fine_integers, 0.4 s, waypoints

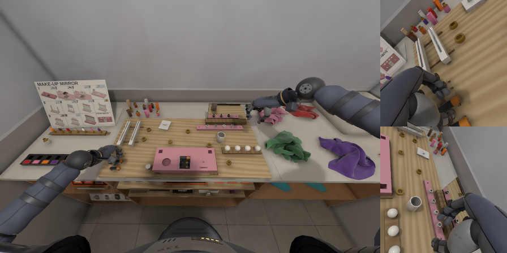R 560 -306 1033, 0 0 -100, 64 77 0, 31, tips 16 23 125, 24 69 126, 6 70 125, -10 40 66, -21 39 60. L 448 386 838, 0 0 -100, -100 0 0, 27, tips 15 -26 124, 23 -68 125, 7 -68 126, -10 -40 66, -21 -39 60. Base. Head 0 48. Camera 129 0 1456, 67 0 -74, 0 -100 0
55999,-30594,103273,10723,29511,17,3097,1558,2349,12471,2408,6940,12583,644,6952,12522,-958,4031,6564,-2129,3889,5955,44810,38583,83796,-22220,22203,99,2677,1502,-2585,12433,2334,-6760,12489,665,-6764,12558,-951,-4045,6620,-2108,-3886,5975,0,0,0,9,8373

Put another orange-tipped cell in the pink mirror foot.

55988,-30595,103270,10723,29513,17,3101,1551,2272,12472,2410,6932,12585,641,6958,12519,-963,4031,6505,-2104,3938,5909,44867,38546,82850,-22213,22186,83,2687,1498,-2575,12434,2332,-6766,12488,663,-6770,12555,-952,-4043,6628,-2087,-3890,5984,-3,0,0,11,8371
